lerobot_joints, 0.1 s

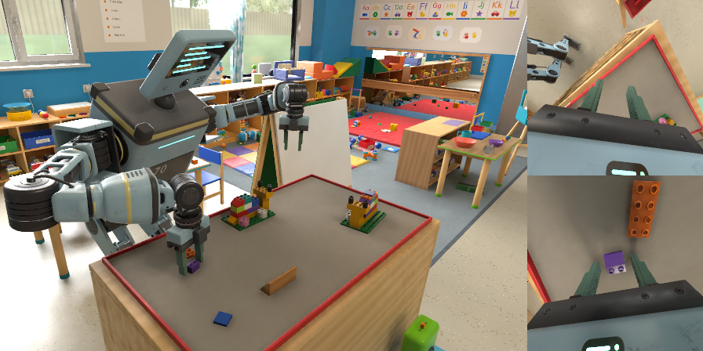R joints 124 58 -97 117 -90 85 -122, 456 -270 26, 0 0 -100, -3 100 0, 54. L joints 130 73 -79 116 102 -107 -22, 421 372 165, 0 0 -100, 93 38 0, 42. Torso joints 368. Base. Camera 1005 -842 598, -47 80 -38, 86 51 2
{"right_j1.pos": 123.5, "right_j2.pos": 57.9, "right_j3.pos": -97.1, "right_j4.pos": 117.3, "right_j5.pos": -90.3, "right_j6.pos": 85.5, "right_j7.pos": -122.4, "right_grip.pos": 49, "left_j1.pos": 129.8, "left_j2.pos": 72.7, "left_j3.pos": -78.6, "left_j4.pos": 116.2, "left_j5.pos": 102.3, "left_j6.pos": -106.9, "left_j7.pos": -22.1, "left_grip.pos": 39, "t1.pos": 367.8, "forward.pos": 0.0, "left.pos": 0.0, "turn_left.pos": 0.0}

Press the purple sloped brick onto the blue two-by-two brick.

{"right_j1.pos": 123.4, "right_j2.pos": 57.9, "right_j3.pos": -97.1, "right_j4.pos": 117.3, "right_j5.pos": -90.4, "right_j6.pos": 85.3, "right_j7.pos": -122.6, "right_grip.pos": 49, "left_j1.pos": 129.7, "left_j2.pos": 72.7, "left_j3.pos": -78.6, "left_j4.pos": 116.2, "left_j5.pos": 102.3, "left_j6.pos": -106.9, "left_j7.pos": -22.1, "left_grip.pos": 39, "t1.pos": 367.9, "forward.pos": 0.0, "left.pos": 0.0, "turn_left.pos": 0.0}
